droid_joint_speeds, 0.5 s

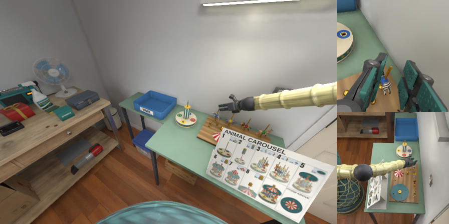R joints 125 32 27 96 42 1 83, 938 -201 192, 65 41 -64, 54 -84 0, 30. Torso joints 670. Camera 133 22 711, 76 21 -62, 27 -96 0

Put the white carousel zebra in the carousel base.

[-0.07, -0.03, 0.04, -0.06, 0.00, 0.01, 0.00, 0.73, 0.000]
